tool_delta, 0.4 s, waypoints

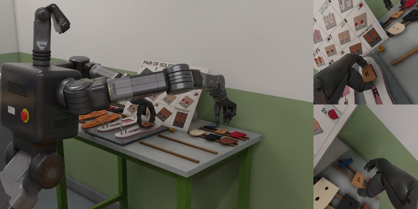R 286 526 1649, 0 100 0, 61 0 79, 64, tips 15 7 124, 24 86 125, 6 86 125, -10 40 66, -21 39 59. L -54 538 1689, 0 100 0, -69 0 -72, 50, tips 15 -15 125, 24 -79 125, 7 -79 125, -10 -42 56, -22 -42 50. Base. Camera 582, 0 26 97, 100 1 0

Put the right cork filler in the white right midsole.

R502501499500500500501t499500500i500500500m500500500r500500500l500500500 L498500500500500500485t501488499i499506500m500506499r500500500l501501500 B500500500
